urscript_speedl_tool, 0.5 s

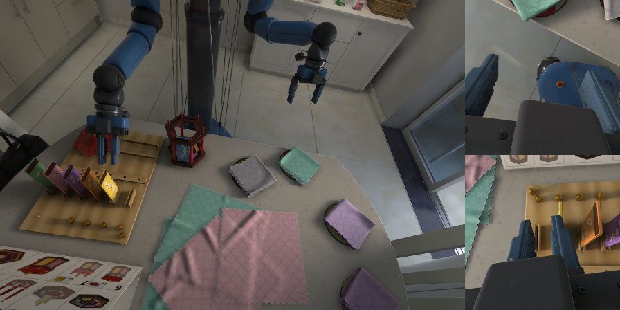R -269 570 350, 3 66 -75, -100 -1 -5, 22. L 356 525 667, 4 97 -26, -99 0 -16, 94. Base. Camera 768, 13 81 58, 99 -15 0

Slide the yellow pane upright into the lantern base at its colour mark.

speedl(in_tool([-0.002, 0.035, 0.030, -0.17, 0.02, 0.18]), a=5) # right
rq_move(196) # right
speedl(in_tool([0.000, 0.000, 0.000, 0.00, 0.00, 0.00]), a=5) # left
rq_move(0) # left
set_base([0.000, 0.000, 0.000])
